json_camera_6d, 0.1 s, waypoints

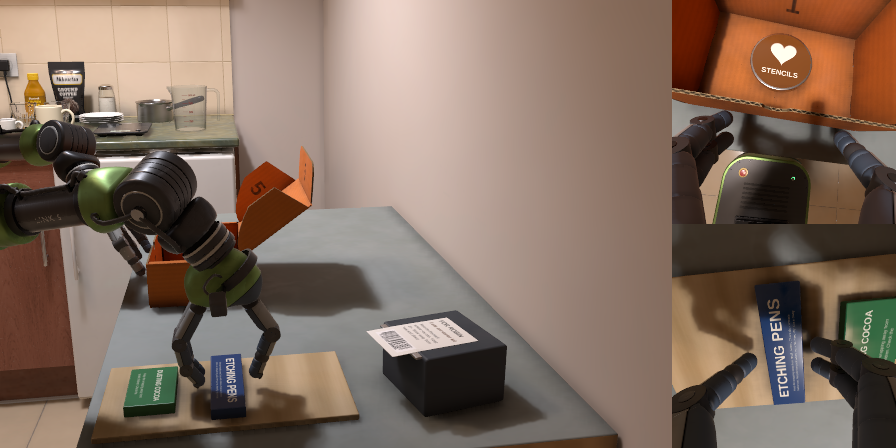R -134 177 878, 0 96 27, -99 4 -16, 53, tips 0 -36 146, 12 34 146, -12 34 147. L -341 58 1242, 50 81 30, 22 22 -95, 100, tips 0 59 145, 12 -58 146, -12 -58 147. Base. Camera 444, 0 -96 -27
{"right": {"position": [-0.134, 0.177, 0.878], "rotation": [0.166, 0.266, -0.950, -0.986, 0.040, -0.161], "gripper": 0.053, "thumb": [0.000, -0.036, 0.146], "index": [0.012, 0.034, 0.146], "middle": [-0.012, 0.034, 0.147]}, "left": {"position": [-0.341, 0.058, 1.242], "rotation": [0.840, -0.538, 0.069, 0.219, 0.220, -0.951], "gripper": 0.100, "thumb": [0.000, 0.059, 0.145], "index": [0.012, -0.058, 0.146], "middle": [-0.012, -0.058, 0.147]}, "base": [0.000, 0.000, 0.000]}

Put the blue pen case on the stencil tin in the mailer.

{"right": {"position": [-0.134, 0.187, 0.881], "rotation": [0.171, 0.264, -0.949, -0.985, 0.042, -0.166], "gripper": 0.052, "thumb": [0.000, -0.034, 0.146], "index": [0.012, 0.032, 0.146], "middle": [-0.012, 0.032, 0.147]}, "left": {"position": [-0.341, 0.058, 1.243], "rotation": [0.845, -0.530, 0.069, 0.215, 0.219, -0.952], "gripper": 0.100, "thumb": [0.000, 0.060, 0.145], "index": [0.012, -0.058, 0.146], "middle": [-0.012, -0.058, 0.147]}, "base": [0.000, 0.000, 0.000]}
